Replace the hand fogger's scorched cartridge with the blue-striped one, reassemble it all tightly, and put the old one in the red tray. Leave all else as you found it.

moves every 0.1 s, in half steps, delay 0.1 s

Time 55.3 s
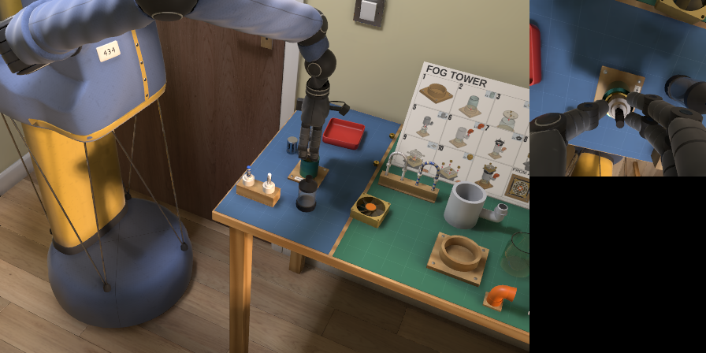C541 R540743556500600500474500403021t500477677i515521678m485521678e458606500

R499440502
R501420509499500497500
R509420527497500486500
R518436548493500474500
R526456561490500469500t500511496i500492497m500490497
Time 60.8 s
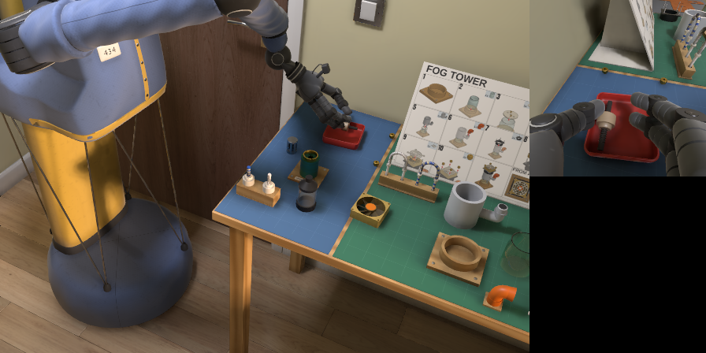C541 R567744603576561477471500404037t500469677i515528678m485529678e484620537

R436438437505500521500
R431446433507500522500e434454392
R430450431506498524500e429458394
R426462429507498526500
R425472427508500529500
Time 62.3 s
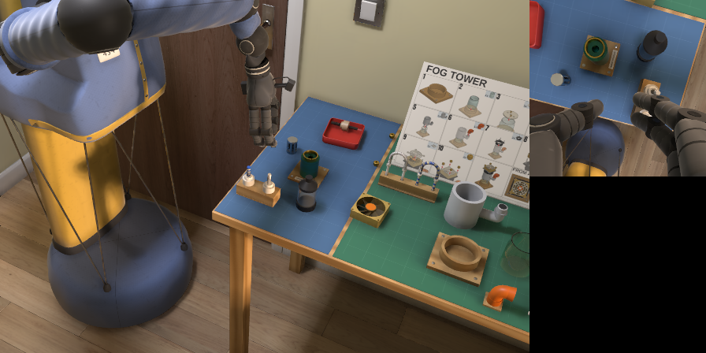C541 R507728546514599497474500403038t500469677i515530678m485530678e428611468

R448528451504500523500
R464520465503500516500
R480510484501500509500
hold
hold
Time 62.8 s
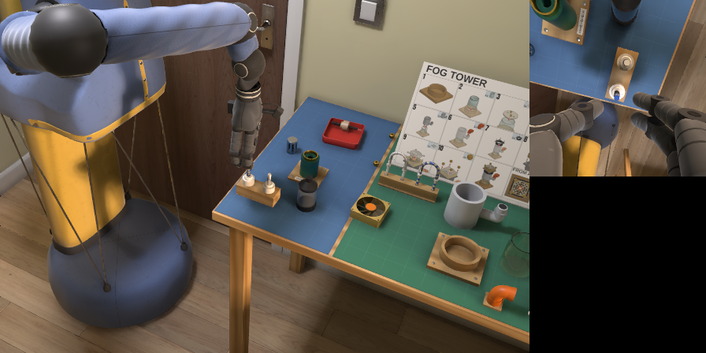C541 R496733536500600500474500403038t500469677i515530678m485530678e423615462

hold
hold
R503524503
R506548507
R507564505
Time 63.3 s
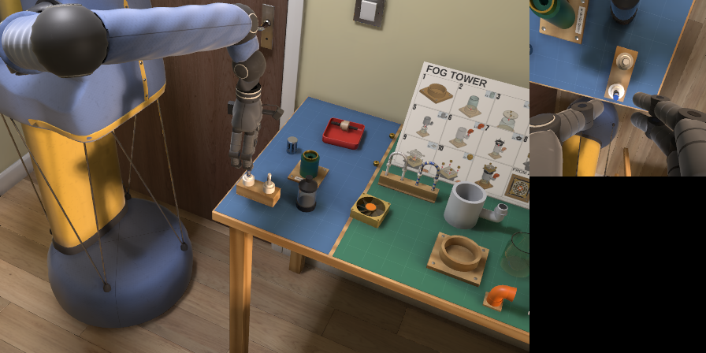C541 R497737536499600500474500403038t500469677i515530678m485530678e426619462

R504564506e524538494
R500552504
R499534504
R499516504
hold
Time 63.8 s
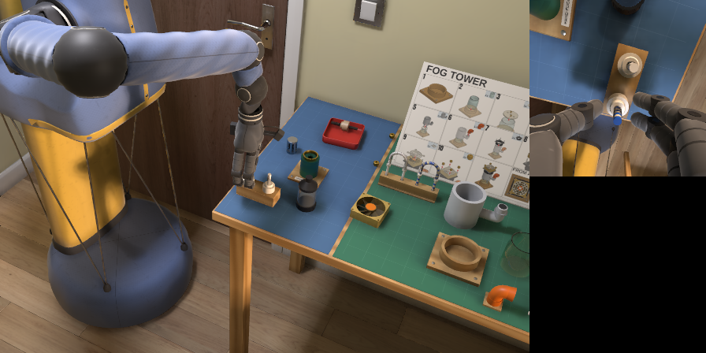C541 R498751536499600500474500403038t500469677i515530678m485530678e431625462

R499498502
hold
Rt500504500i500496500m500495500
Rt500505500i500495500m500494500
Rt500505500
Rt500505500i500495500m500494500
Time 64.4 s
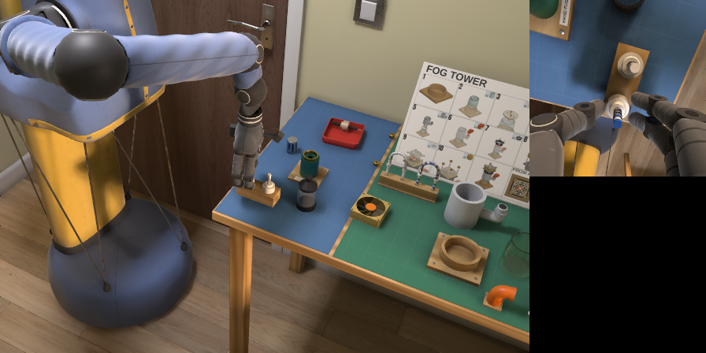C541 R498751536500600500474500403029t500473677i515526678m485525678e431626462

Rt500505500i500495500m500494500
Rt500505500m500494500
Rt500500499i500495500m500499500
Rt500506498i500497499m500495498
Rt500511496i500493498m500491497
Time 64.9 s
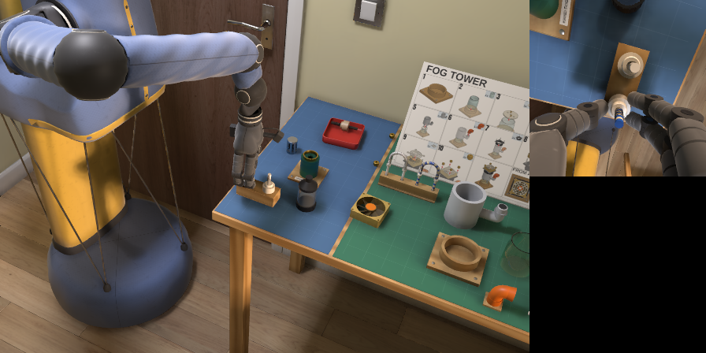C541 R498751536500600500474500403024t500475677i515522678m485521679e431626461

Rt500514495i500492497m500490496
R499496504t500511496i500494497m500492497
R499484504i500493497m500491497
R499468502
R501446503
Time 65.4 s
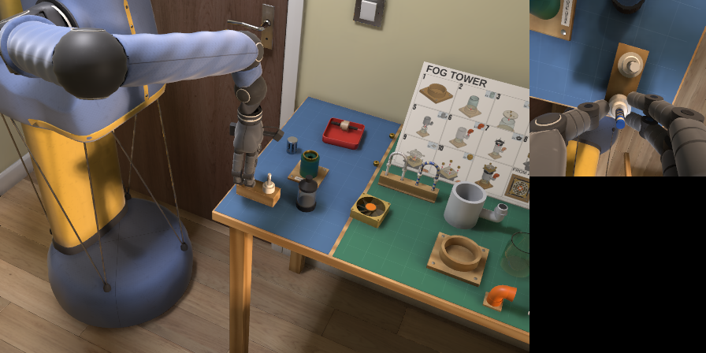C541 R498748536500600500474500403021t500477676i515522678m485521678e430624462

R502428505
R510412508e481450516
R524410515t500511497i500492498e491442529
R551432528t500513496i500491497m500489496e518432554
R579460540i500490497e549448568
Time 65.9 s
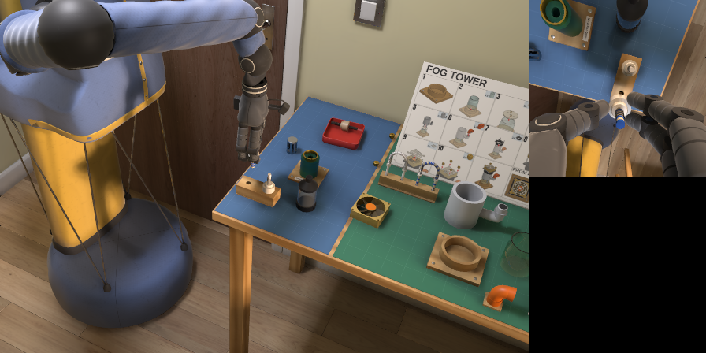C541 R504728539500600500474500403021t500477676i515522678m485521678e428609469

R594480546t500514495m500488496e567478566
R594488546i500489497e570498558
R592494545
R589500546
R586508545
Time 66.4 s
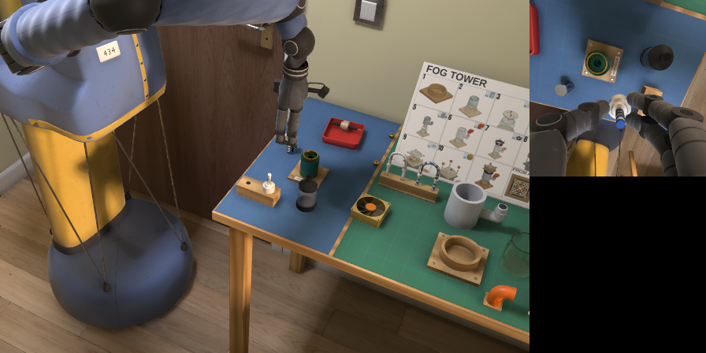C541 R529726551499600500474500403021t500478676i515521678m485521678e447607486

R579514540
R550526525
R519534511
R499522502
R497506501
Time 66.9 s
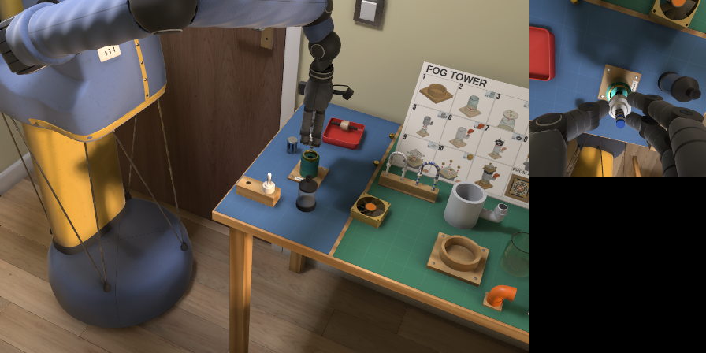C541 R540732556499600500474500403021t500478676i515521678m485521678e457612493

hold
hold
hold
hold
R499498502
hold
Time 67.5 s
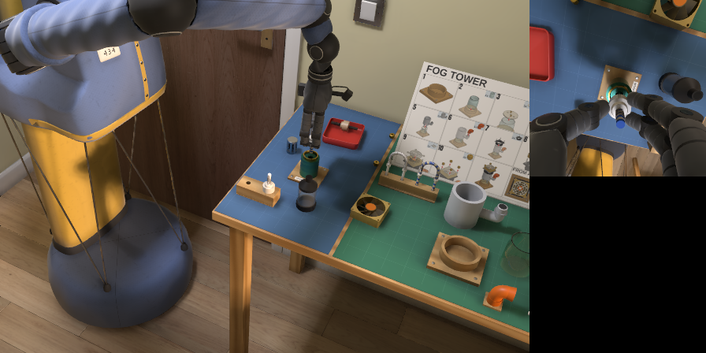C541 R540732556500600500474500403021t500478676i515521678m485521678e457612493

hold
R499504504498500499500
R498508506496500499500
R499516504
R499520504498500499500
R499526502
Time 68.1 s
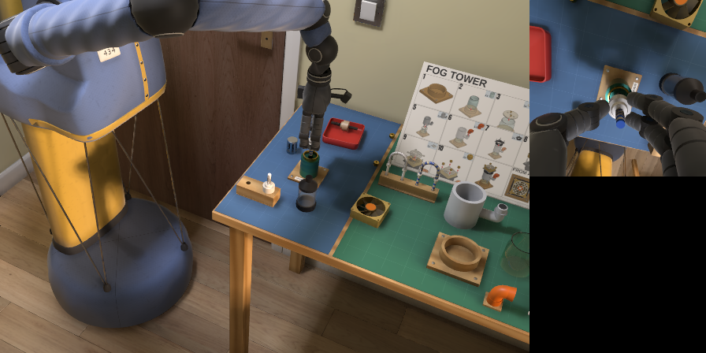C541 R540736556500600498474498403021t500478676i515521678m485521678e458614494

R499524502e508512501
R499520502
R499514504
R499512504
R499510502
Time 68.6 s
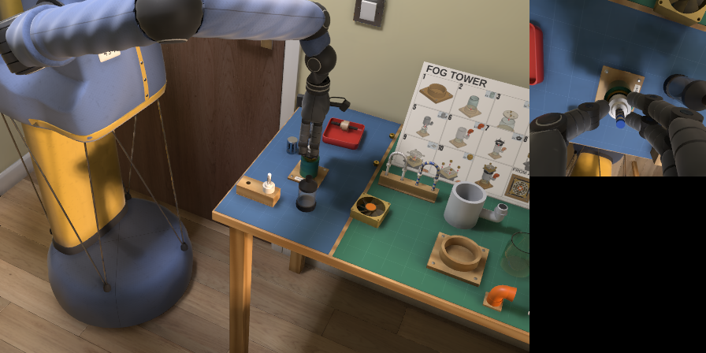C541 R540742556500600498474498403021t500478676i515521678m485521678e460616494

R499506502
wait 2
R499500504t500507497i500494498m500494498
R499498504t500499500i500499500m500499500
R499496502t500499500i500502500m500501500
R499490502t500498500i500503500m500503500
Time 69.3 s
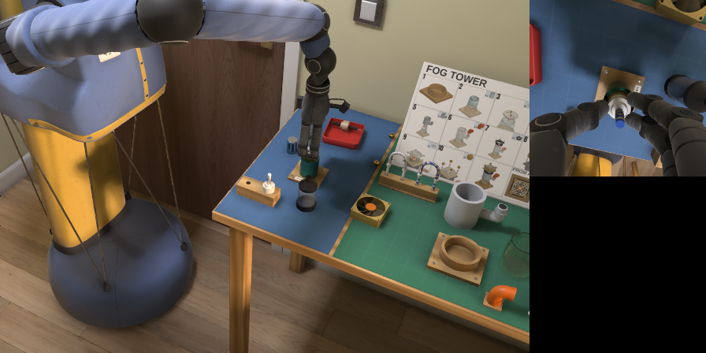C541 R540742556500600498474498403023t500476677i515521678m485521678e460616494

R499470504499500497500t500497500i500504500m500504500
R498448506500498494500t500492500i500508500m500509500
R491432512499494485500i500508500m500509500
R484432520497492475500i500506500
R476450529497490469500m500503500
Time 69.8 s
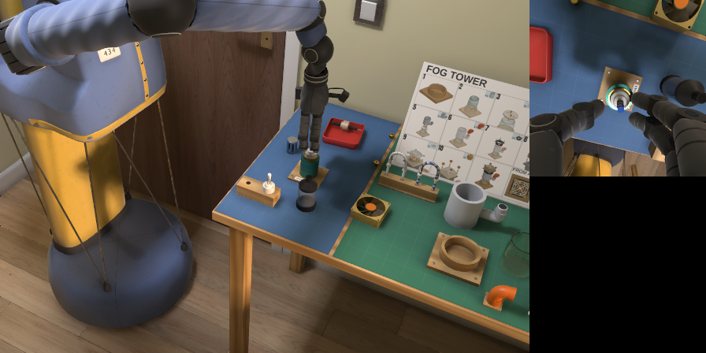C541 R539731558508600498477500403039t500468677i515530678m485530678e453608491

R473472539497488467500
R471486543497488467500
R470492544497490467500e477492483
R470506544497490467500e488500487
R469522544497488467500e499514487
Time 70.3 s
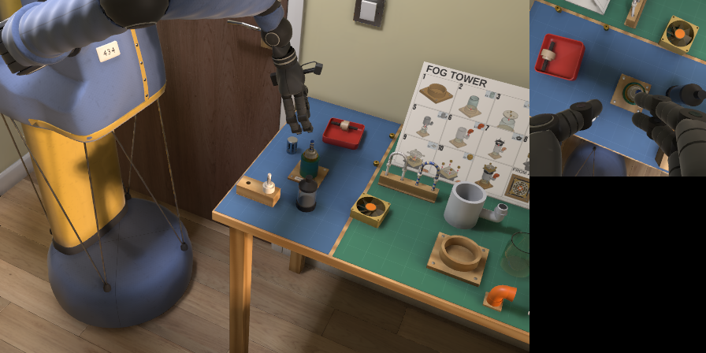C541 R533726567538592497487502401042t500467677i515532678m485532678e446605487

R469530542497488467500e510522491
R469532542500490466500e518528496
R470536540498490465500
R473542537497488467500
R478552530497488469500
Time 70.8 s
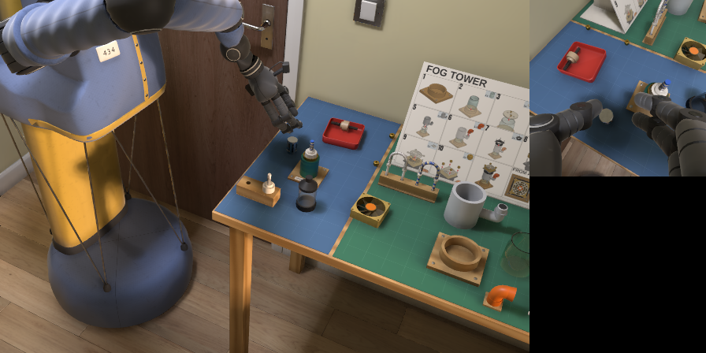C541 R526734578565576500498502400042t500467677i515532678m485532678e452611488

R483558522499490470500
R487552512499492474500
R491538507498496482500e524562488
R493518506499498491500
hold
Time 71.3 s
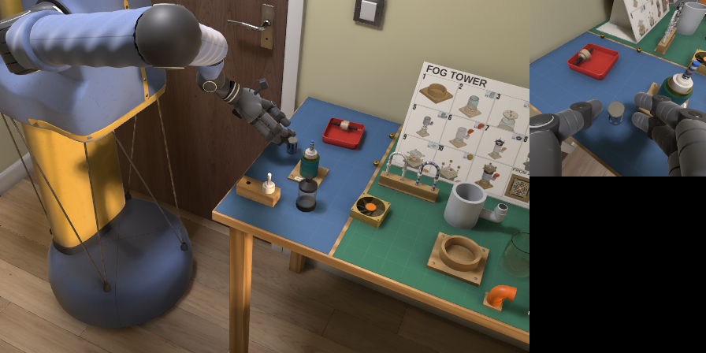C541 R523746582579561504506500400042t500467677i515532678m485532678e461627488

hold
hold
R507516503498500499500
R514534503
R516544504
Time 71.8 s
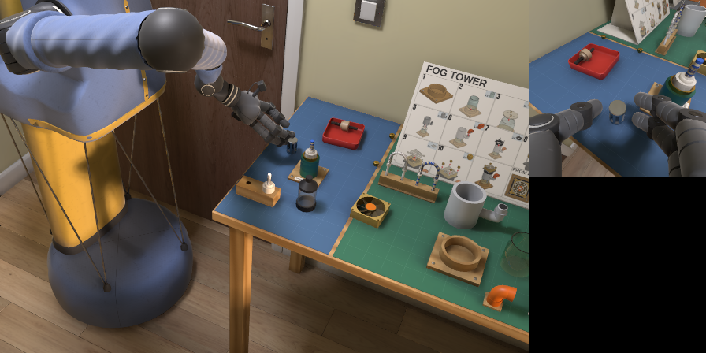C541 R524749582580560504506499400042t500467677i515532678m485532678e463632487

R514540503501500498500
R509532504
R506522502
R503512503
hold
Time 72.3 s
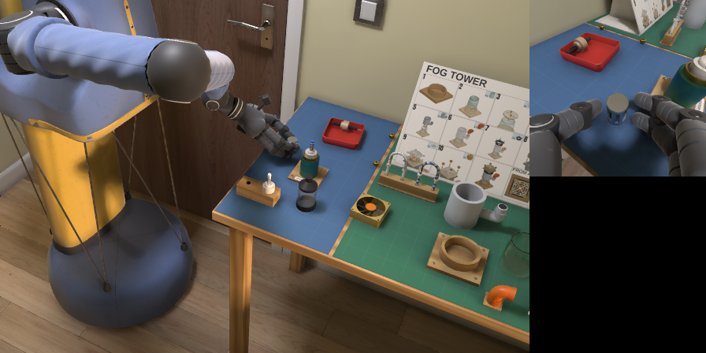C541 R527758582580560504506500400042t500467677i515532678m485532678e464642483

hold
hold
hold
hold
R498496506
hold
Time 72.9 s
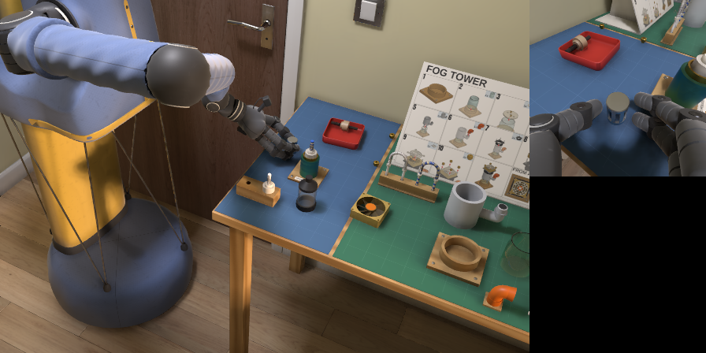C541 R527758582580560505506500400042t500467677i515532678m485532678e464643483

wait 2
Rt500505500i500495500m500495500
hold
Rt500505500i500495500m500495500
Rt500505500i500495500m500495500
Rt500505500i500495500m500495500
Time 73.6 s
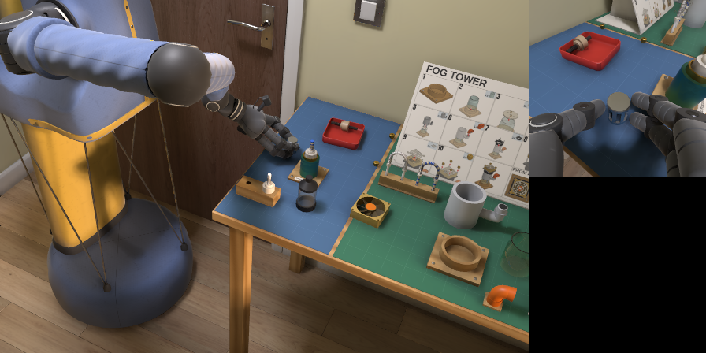C541 R527758582580560505506500400032t500472677i515527678m485527678e464643484

Rt500505500i500495500m500495500
Rt500505500i500495500m500495500
Rt500501500i500499500m500499500
Rt500505498i500496498m500497498
Rt500508497i500494498m500494498
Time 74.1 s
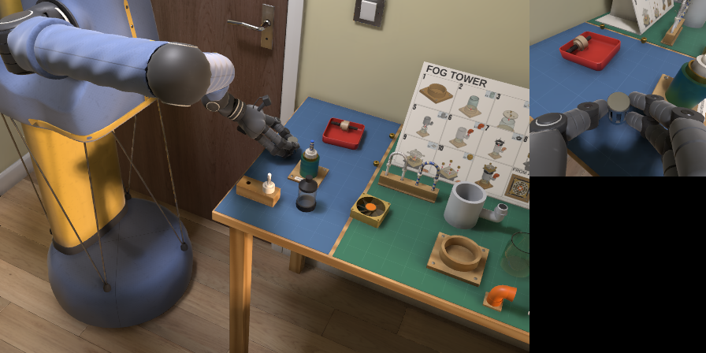C541 R527758582580560505506500400025t500476677i515523679m485523678e464642484

Rt500511496i500492497m500492497
hold
R499484504i500492498e494482500
R500458504
R500428504
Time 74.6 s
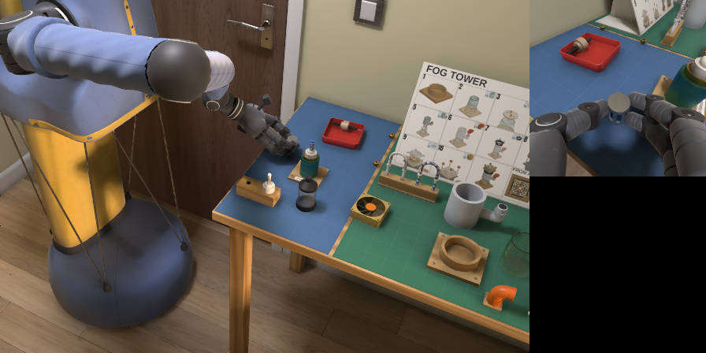C541 R527754582580559505506500400022t500477676i515523678m485522678e464638485

R500404500499502502500
R504392491500510506500e463380529
R511390481500518511500e459370540
R520404463498520510500e448398514
R528428438499516508500e435446473
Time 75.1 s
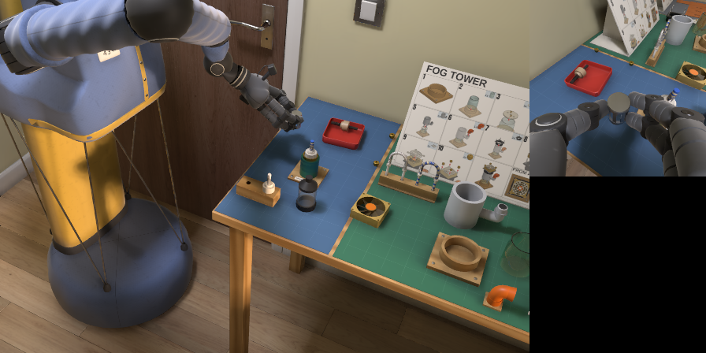C541 R529729577577564497496500400022t500477676i515523678m485522678e453609491

R535456419500512506500
R538480410
R531502424
R521514450
R510514478
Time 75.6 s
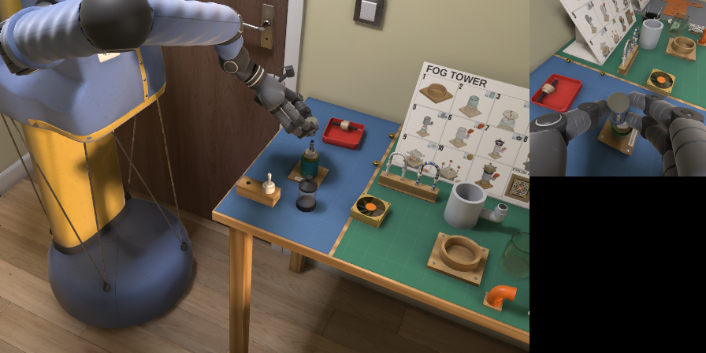C541 R537725557575566493491500400022t500477676i515523678m485522678e439613475

R503506497
hold
hold
hold
R500512500501500496500
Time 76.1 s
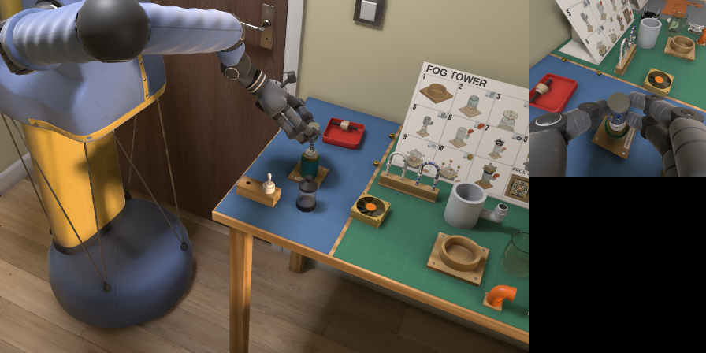C541 R538726556575566493491500400022t500477676i515523678m485522678e439615473

R500528500502500494500
R501536498502500494500e505540481
R500532500501500496500
R499528504
R499522504
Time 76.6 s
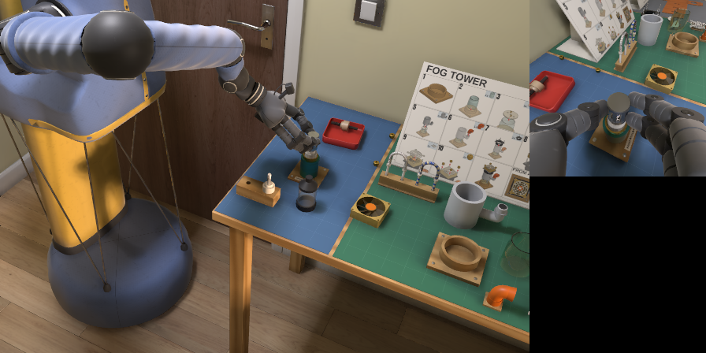C541 R538735556577563494491502400022t500477676i515523678m485522678e441623471

R499518502
R499512502
R499506502
hold
R499502502500500500500
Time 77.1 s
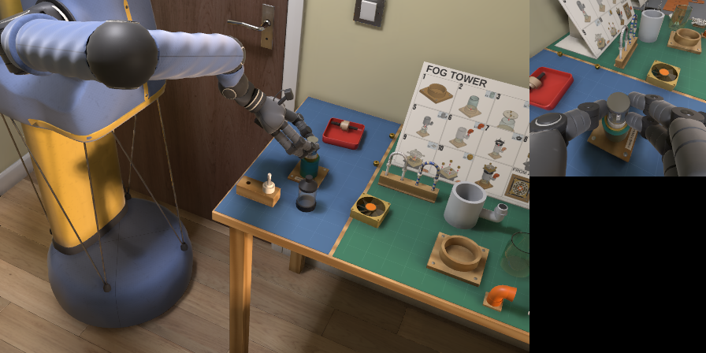C541 R538737556577563494491502400022t500477676i515522678m485522678e442625470

hold
Rt500507498i500494498m500495499
R499498502t500503499i500498499m500498499
Rt500499500i500501500m500501500
R499496504t500498500i500502500m500502500
R497490503t500497500i500503500m500504500
R490466503499498504500t500496500i500505500m500505500
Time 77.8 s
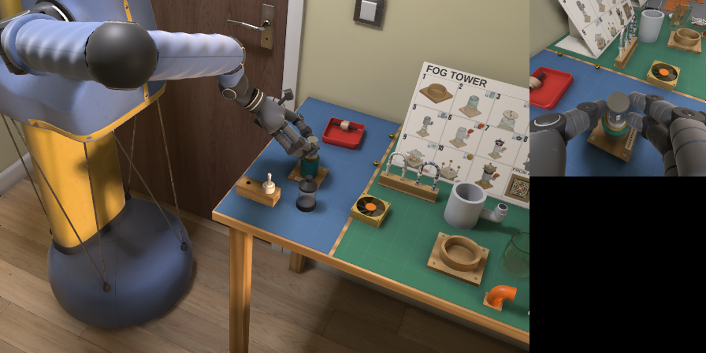C541 R538737556577563494491502400026t500475677i515524678m485523678e442625470

R485442501498496510500t500488500i500512500m500512500
R485438488497492520500t500488500i500512500m500512500e444444490
R491446473497488531500
R498462459497488535500
R505474453497486537500
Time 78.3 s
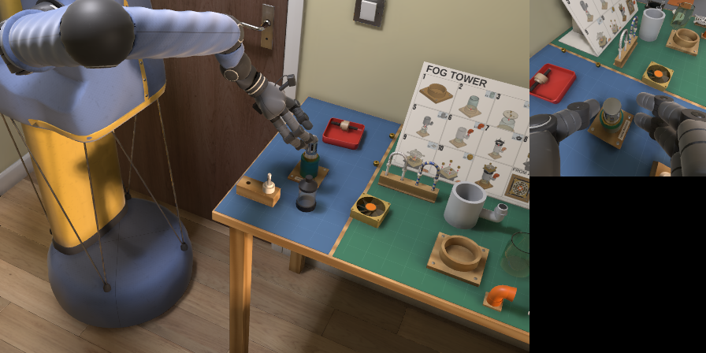C541 R535725551566575498497499400052t500462677i515536678m485537678e429613467

R508484450494486538500
R508488452495486537500
R506498455497486537500
R505512457497486537500
R507520458495488537500
